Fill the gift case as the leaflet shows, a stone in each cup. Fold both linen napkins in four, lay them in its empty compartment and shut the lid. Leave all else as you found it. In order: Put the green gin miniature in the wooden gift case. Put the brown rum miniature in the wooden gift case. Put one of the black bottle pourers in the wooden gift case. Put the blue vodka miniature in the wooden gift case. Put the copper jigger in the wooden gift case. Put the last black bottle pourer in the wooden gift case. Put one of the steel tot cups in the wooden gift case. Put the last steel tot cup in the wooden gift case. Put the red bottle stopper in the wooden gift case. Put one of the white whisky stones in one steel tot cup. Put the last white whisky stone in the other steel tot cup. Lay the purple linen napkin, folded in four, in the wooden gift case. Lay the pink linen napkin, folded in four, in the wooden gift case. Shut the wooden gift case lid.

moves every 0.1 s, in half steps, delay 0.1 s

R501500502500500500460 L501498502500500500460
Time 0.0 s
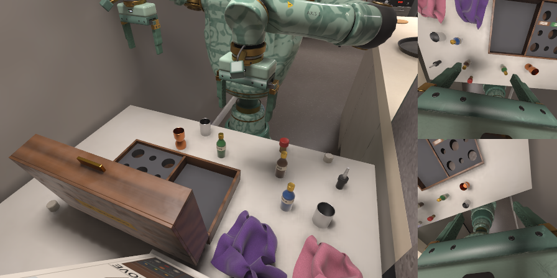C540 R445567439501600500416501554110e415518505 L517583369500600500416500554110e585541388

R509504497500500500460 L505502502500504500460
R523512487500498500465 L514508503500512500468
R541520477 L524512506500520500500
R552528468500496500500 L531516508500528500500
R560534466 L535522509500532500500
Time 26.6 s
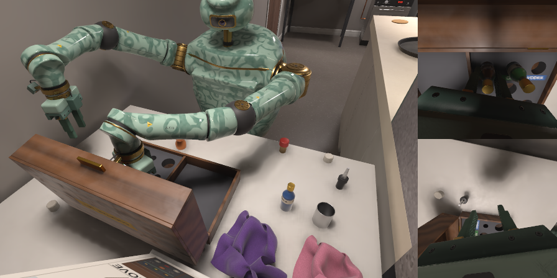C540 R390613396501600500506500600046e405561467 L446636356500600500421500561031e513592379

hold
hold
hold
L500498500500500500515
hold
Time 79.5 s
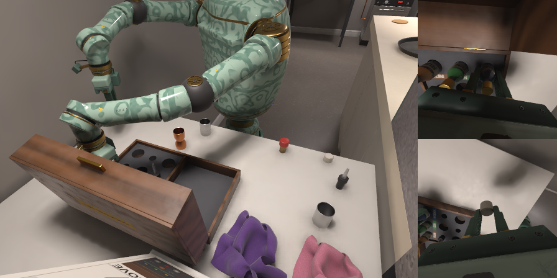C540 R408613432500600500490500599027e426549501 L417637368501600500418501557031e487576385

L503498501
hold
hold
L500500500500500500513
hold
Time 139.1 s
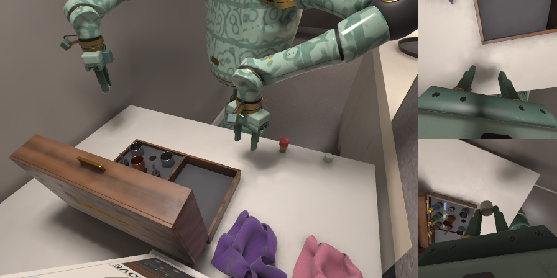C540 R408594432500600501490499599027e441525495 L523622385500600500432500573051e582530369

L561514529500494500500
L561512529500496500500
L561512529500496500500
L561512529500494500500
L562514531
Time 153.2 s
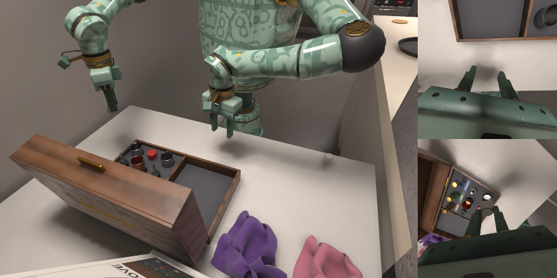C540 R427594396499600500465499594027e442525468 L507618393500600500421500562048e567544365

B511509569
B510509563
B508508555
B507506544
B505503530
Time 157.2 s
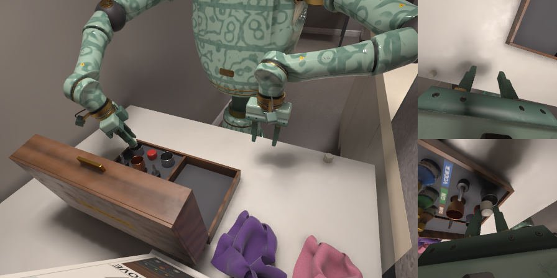C540 R431626398536593511471500596027e419543457 L535618382500600500407500538048e604544373

R502504512
R502504510
R502508506
R501510502
R500510500
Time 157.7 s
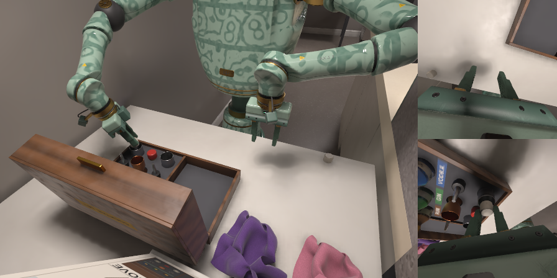C540 R432628400536593511471500596027e418544458 L535618382500600500407500538048e604544373

R500510500
R503510501
R503510501
R500508500
hold
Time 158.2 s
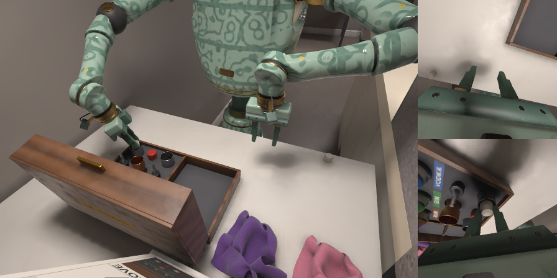C540 R432631400536593511471500596027e419546458 L535618382500600500407500538048e604544373

hold
R501498502498500501510
hold
hold
hold
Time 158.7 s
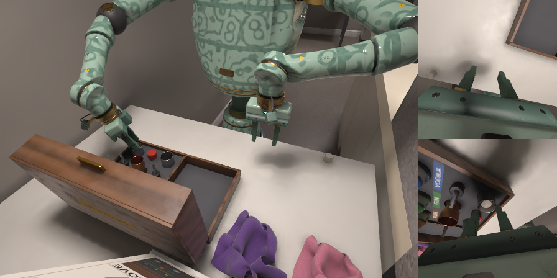C540 R432631400536593511471500596037e419546458 L535618382500600500407500538048e604544373

hold
hold
hold
R500480500
R498460501
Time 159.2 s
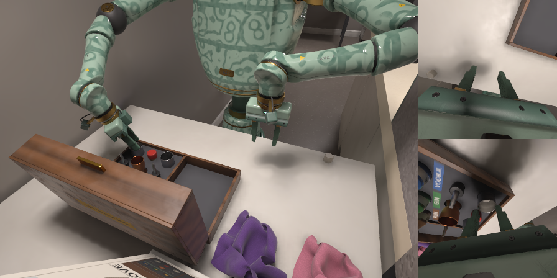C540 R432631400536593511471500596037e419546458 L535618382500600500407500538048e604544373

R492442501501498502500
R479436501499498504500
R456444503497494510500
R434458507495492517500
R424464508492492520500
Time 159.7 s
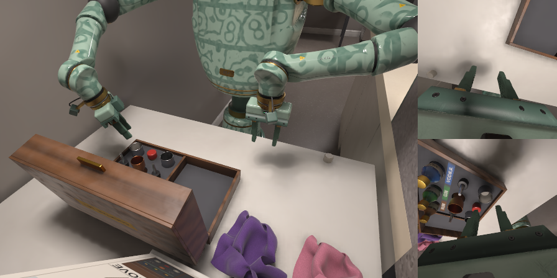C540 R426617400532594510468500595037e414536461 L535618382500600500407500538048e604544373

R424468508492490520500
R443476506495492515500
R465484504497496510500
R484492502
hold
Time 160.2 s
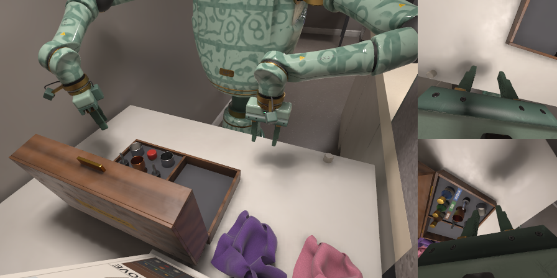C540 R410610402517598507462500592037e410529465 L535618382500600500407500538048e604544373

hold
hold
hold
L497500503501502502500
L490500508501504504500e499510503
L485500512501506504500e495520504
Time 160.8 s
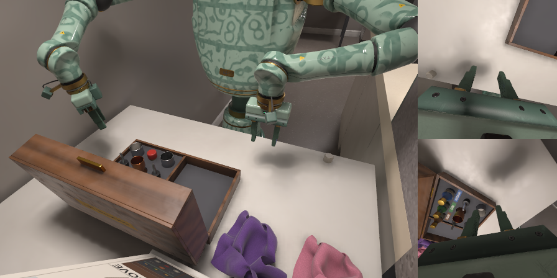C540 R409610402516598507462500592037e410529465 L534618382499600500408499539048e604544373

L478498516502508506500e496526506
L473498520503510509500e499532509
L470498522504512511500e496540512
L468498522503514514500e498546518
L466498525504514516500e499548522
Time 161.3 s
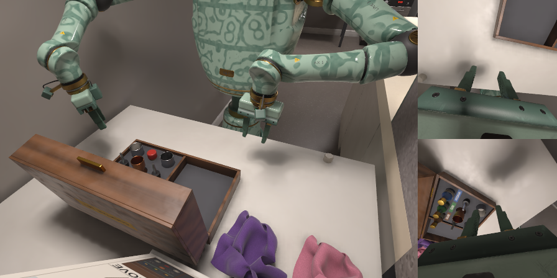C540 R409610402516598507462500592037e410529465 L527618387492600504412491547048e602552375

L466496525504512516500e499556528
L471496521504508516500e505562537
L478498514504506518500e510564545
L484498510504504518500e515564552
L497500503502500516500e517562560
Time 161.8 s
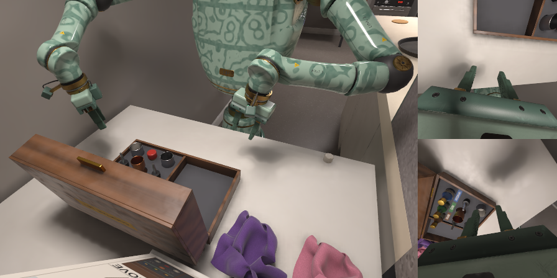C540 R409610402516598507462500592037e410529465 L519617392477597509419476554048e603568384

L509506495500496513500e522558567
L524510489500492511500e526552573
L541516483500488506500e531546580
L559522481499486503500e534540583
L575528479497484497500e536532589
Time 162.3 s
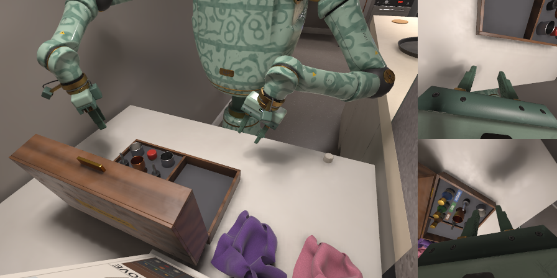C540 R409610402516598507462500592037e410529465 L526620390467594509419467549048e610582402

L591532480497482492500e536522589
L603532486498482488500e538512588
L614532491498482484500e537502585
L619528495498482482500e536494581
L620524503499484479500e533490575
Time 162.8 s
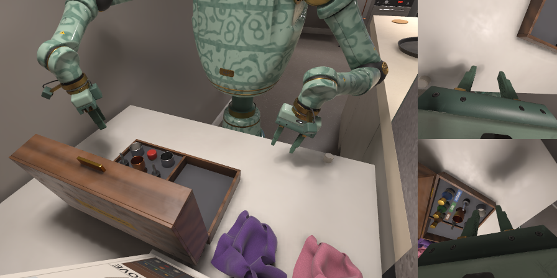C540 R409610402516598507462500592037e410529465 L553628386475597502410476535048e621587426

L620520508498486477500e531486568
L610514511499488479500e527482558
L598508513501490480500e524480549
L586502514501492480500e519482540
L568500512501494485500e515484531
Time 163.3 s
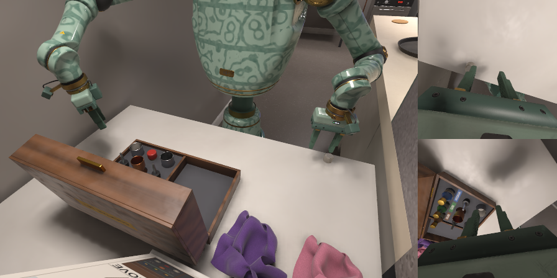C540 R409610402516598507462500592037e410529465 L583631388493600500403493525048e630583445

L548500510500496489500e510488522
L528500507499498492500
L511498502
hold
hold
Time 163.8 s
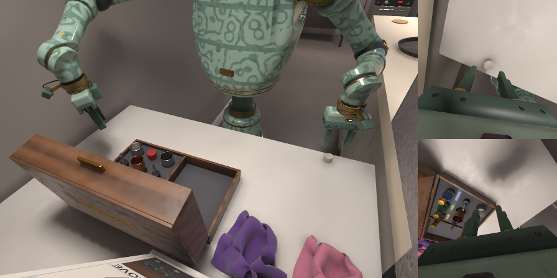C540 R409610402516598507462500592037e410529465 L592631390500600500403500522048e632580450

L498518501
L498538501
L498544501
L499542503
L500542500500498500500
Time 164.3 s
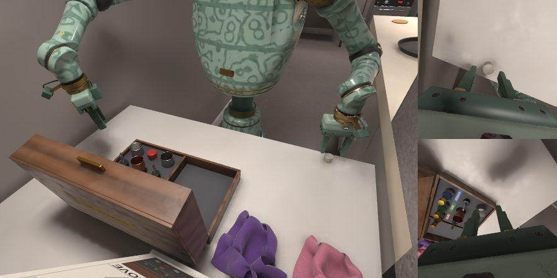C540 R409610402516598507462500592037e410529465 L592639390500600500403500522048e629583452

L500540500e480516509
L500524500500500500500e486512507
hold
hold
hold
hold
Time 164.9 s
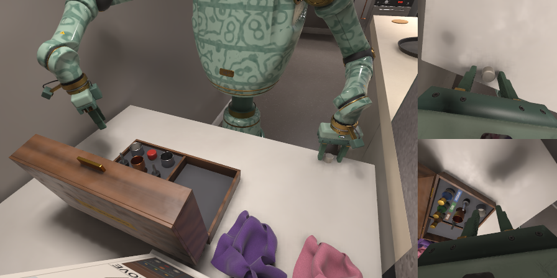C540 R409610402516598507462500592037e410529465 L592646390500600500402500522048e625586453

hold
L501500502
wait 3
L502498499500500500495
hold
L500500500500500500495
hold
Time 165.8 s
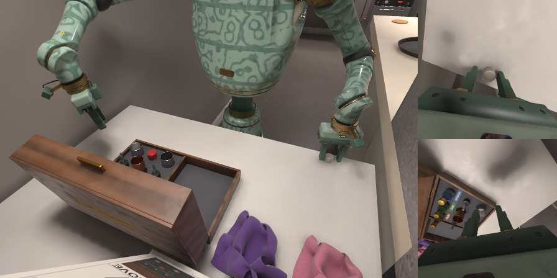C540 R409610402516598507462500592037e410529465 L592646390500600500402500522038e626586453

L501500502500500500495
hold
L500498500500500500495
hold
L500500500500500500495
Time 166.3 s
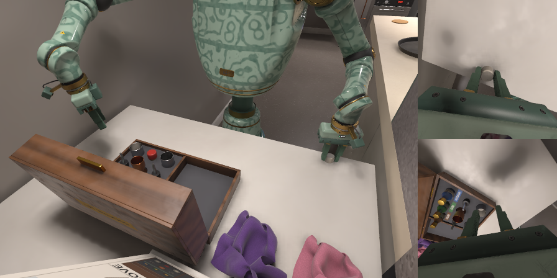C540 R409610402516598507462500592037e410529465 L592646390500600500402500522028e626586454

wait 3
L500500500500500500495
hold
hold
L495478498
L488454496
L471442491500504500500
L453442487500506500500
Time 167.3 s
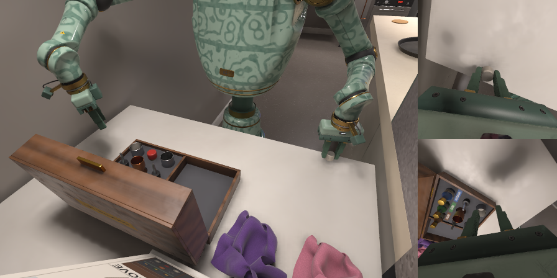C540 R409610402516598507462500592037e410529465 L591641389500600500402500522027e627585452

L431458485501510502500e492508437
L411474483501514502500e474520429
L403482484500516500500e463522422
L403482484500516500500e456520420
L403482484501516502500e449520423
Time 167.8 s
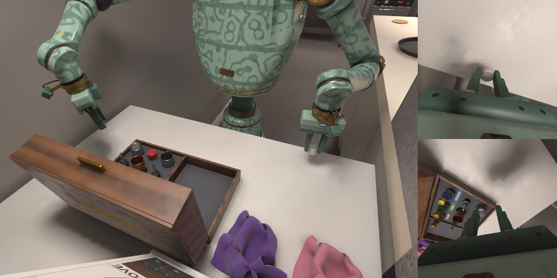C540 R409610402516598507462500592037e410529465 L571631385501600500405501532027e623587434

L403482484501516502500e441518426
L400482483499516503500e440506417
L402482482499516503500e440498417
L403480484501516502500e435492419
L402482487501516502500e427490428
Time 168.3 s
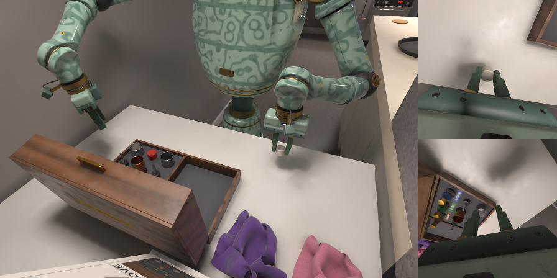C540 R409610402516598507462500592037e410529465 L545627381501600499411501546027e607590412

L401484491501516502500e424488438
L399486498501516504500e420490450
L400490504501516502500e413496470
L400494511501516502500e408500482
L398494513501518502500e412490479
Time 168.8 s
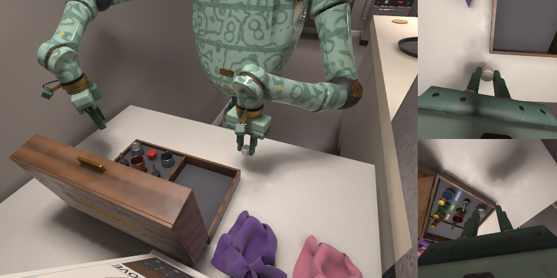C540 R409610402516598507462500592037e410529465 L519623379501600500419501558027e585587396

L398494513499518503500e412486485
L400492513499516503500e408490499
L400492513501516502500e406492511
L400494513501516502500
L398494513501516502500
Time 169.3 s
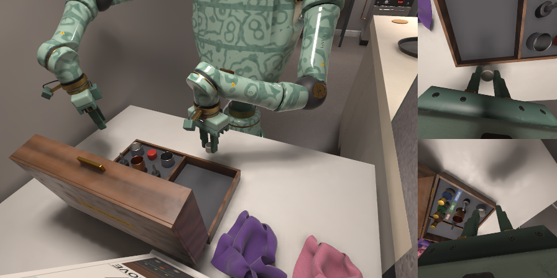C540 R409610402516598507462500592037e410529465 L492622382501600500429501570027e560584394

L398494513499516503500
L403496514499514504500
L419508512499510504500
L436522510499508503500
L456526507
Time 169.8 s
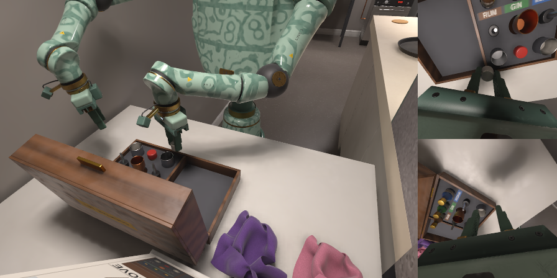C540 R409610402516598507462500592037e410529465 L466622384501600500438501579027e536576399

L472524506
L487514505
L495506504
hold
L501500502
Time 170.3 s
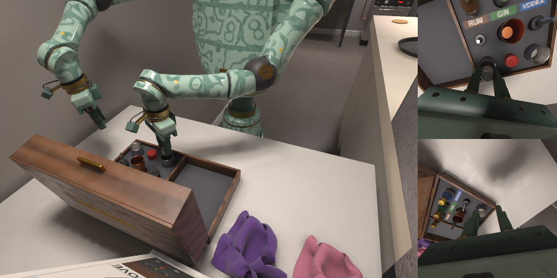C540 R409610402516598507462500592037e410529465 L460627385500600499440501580027e530573402

hold
L499504504503500501500
L498508507
L498508505
L499508503
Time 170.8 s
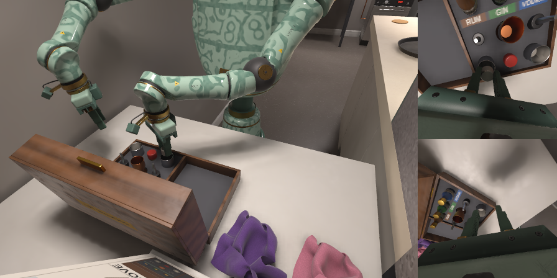C540 R409610402516598507462500592037e410529465 L459629386500600501440499580027e530573402

L501510502
L503512501
L500510500
L500510500
hold
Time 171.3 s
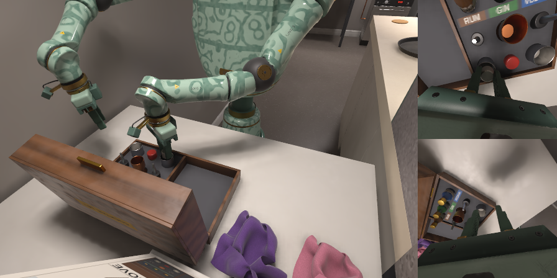C540 R409610402516598507462500592037e410529465 L459632386500600501440499580027e529574403

L501502502
hold
hold
L500498500500500500510
hold
hold
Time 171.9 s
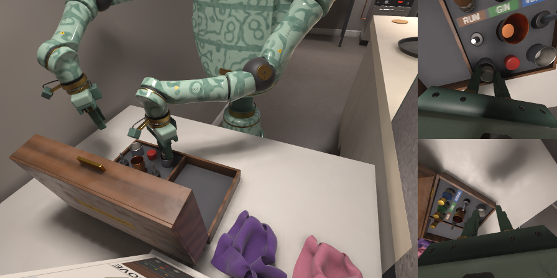C540 R409610402516598507462500592037e410529465 L459632386500600500440499580029e529574403

hold
hold
hold
R508500499498494505500 L503480501
R516500496495490510500 L504460501500498500513
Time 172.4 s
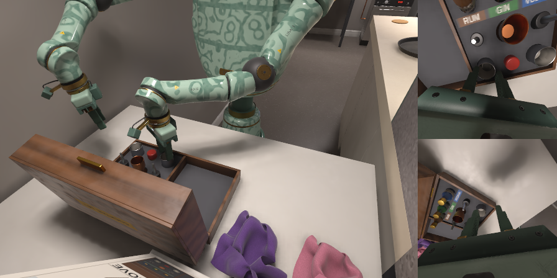C540 R409610402516598507462500592037e410529465 L459632386500600500440499580037e529574403

R525498493492486513500 L513448495
R533498490491480516513 L528446488500496500500
R542500493493478515500 L550460480499494498500
R552500498494476513500 L570478470499492498500
R565498502496474508500 L580488467499490498500
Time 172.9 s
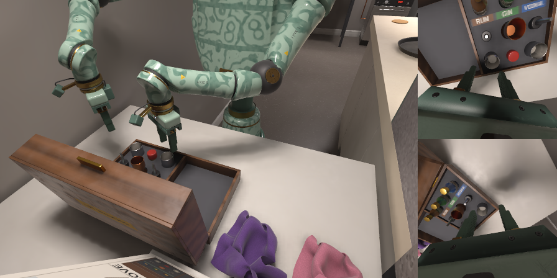C540 R417610400503600502448500585050e410526465 L465620384499600500437500578050e535575399

R573498508499474503500 L578490470502488499500
R560500508500480500500 L560494476502492499500
R538500505500486500500 L537496485501496497500
R517500505 L517498494
L506500500499498498500
